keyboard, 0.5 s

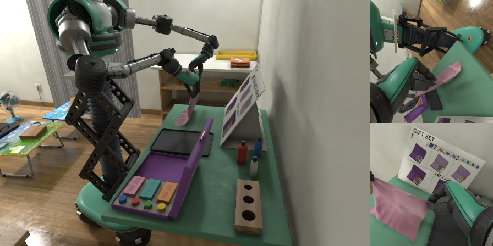R 29 385 1087, 9 95 30, 99 -5 -15, 0, tips 13 40 125, 20 49 125, 4 49 126, -13 47 122, -28 49 109. L 58 387 1293, 5 83 -55, 99 -10 -6, 0, tips 9 -42 124, 20 -47 125, 4 -53 127, -13 -47 122, -27 -49 110. Base. Camera 1358, -1 45 90, 100 2 0

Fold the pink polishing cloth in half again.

R> d40 f29 s10 k2 e1 L> d45 f29 s10 i3 q3 l5
